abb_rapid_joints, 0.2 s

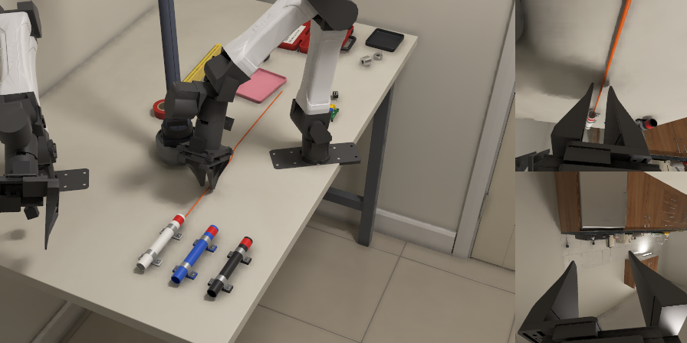R joints 3 -45 164 -10 91 -10, 355 -298 910, 95 2 -31, -8 98 -18, 75. L joints 78 -8 136 33 107 39, 137 51 818, 35 -24 -91, 58 81 0, 22. Camera 1327 -48 1836, -76 13 -64, 17 99 1
T_ROB_R: MoveAbsJ [2.8,-45.3,163.8,-10.4,91.4,-10.3], vmax, fine, tool0;
T_ROB_R: g_MoveTo 75.0;
T_ROB_L: MoveAbsJ [77.7,-8.1,136.4,32.7,106.7,39.3], vmax, fine, tool0;
T_ROB_L: g_MoveTo 22.2;

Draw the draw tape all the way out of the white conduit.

T_ROB_L: MoveAbsJ [75.6,-6.3,133.9,32.8,105.8,36.9], vmax, fine, tool0;
